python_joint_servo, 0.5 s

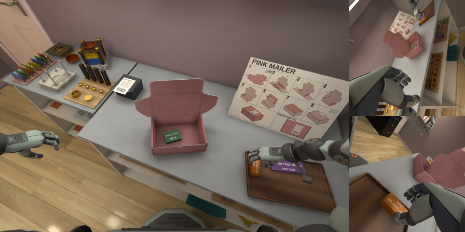R joints 128 48 -20 108 -24 -25 -114, 352 -343 64, -1 0 -100, 32 95 0, 43, tips 13 12 105, 17 68 105, 4 68 105, -10 69 102. L joints 166 34 -55 122 -36 -29 -98, 336 403 224, 9 4 -100, -62 79 -2, 35, tips 13 -16 105, 18 -63 105, 4 -63 105, -11 -63 102. Torso joints 767. Base. Head 0 54. Camera 126 0 711, 58 0 -81, 0 -100 0
right.servo_j([2.238, 0.843, -0.348, 1.888, -0.415, -0.435, -1.983])
right.gripper.move(0.043)
right.move_thumb(0.013, 0.012, 0.105)
right.move_index(0.017, 0.068, 0.105)
right.move_middle(0.004, 0.068, 0.105)
right.move_ring(-0.010, 0.069, 0.102)
left.servo_j([2.891, 0.589, -0.955, 2.125, -0.624, -0.502, -1.717])
left.gripper.move(0.035)
left.move_thumb(0.013, -0.016, 0.105)
left.move_index(0.018, -0.063, 0.105)
left.move_middle(0.004, -0.063, 0.105)
left.move_ring(-0.011, -0.063, 0.102)
torso.move(0.767)
base.move(0.000, 0.000, 0.000)
head.move(0.000, 0.949)

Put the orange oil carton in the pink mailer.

right.servo_j([2.086, 0.871, -0.256, 1.816, -0.432, -0.406, -2.000])
right.gripper.move(0.044)
right.move_thumb(0.013, 0.011, 0.105)
right.move_middle(0.004, 0.067, 0.105)
left.gripper.move(0.034)
left.move_thumb(0.013, -0.016, 0.104)
left.move_ring(-0.010, -0.062, 0.102)
